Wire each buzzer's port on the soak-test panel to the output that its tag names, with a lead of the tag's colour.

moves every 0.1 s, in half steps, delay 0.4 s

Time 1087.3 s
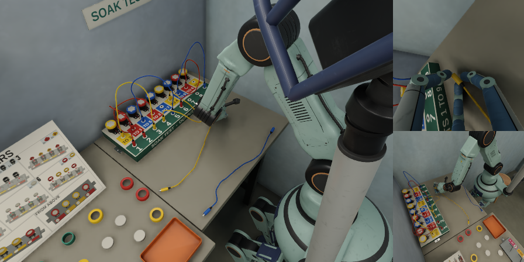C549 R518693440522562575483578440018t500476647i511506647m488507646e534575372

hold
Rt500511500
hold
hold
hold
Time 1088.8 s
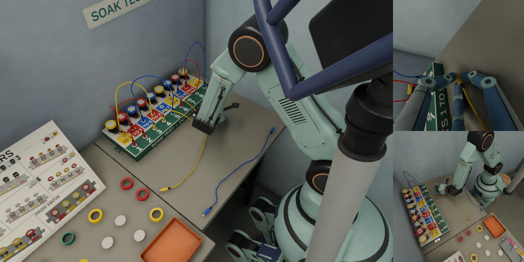C549 R517693440523555581485584447011t500488646i512507647m488507647e530577373

Rt500503501
R500498500
R500494500t500503500
R500490500t500507496i490494495m510494495
R500482500t500514492i481489488m519489488
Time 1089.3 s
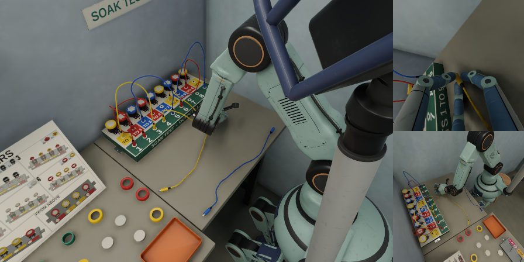C549 R517693440523555581485584447012t500486646i512506646m488507646e530577373

R500476500t500519487i475485481m526485481
R500474500t500518489m524487483
R500472500
R500474500t500516490i476488483
R502480501
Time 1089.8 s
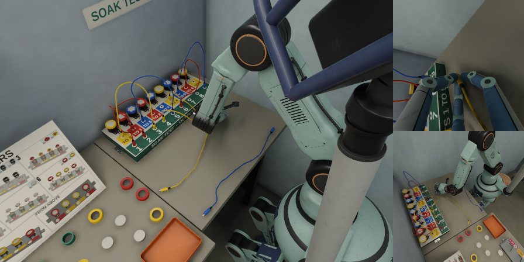C549 R517691440523555581485584447006t500491645i510506646m489506646e532576372

R502488501
R500494500
hold
hold
hold
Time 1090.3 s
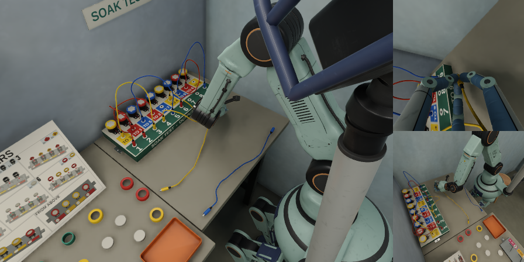C549 R517684440523555580485584447005t500492645i510505645m490505645e536571369

R499498502491498501500
R498494506480498504500
R497490508471498505500
R494488511465496505500
R488486515462494506500
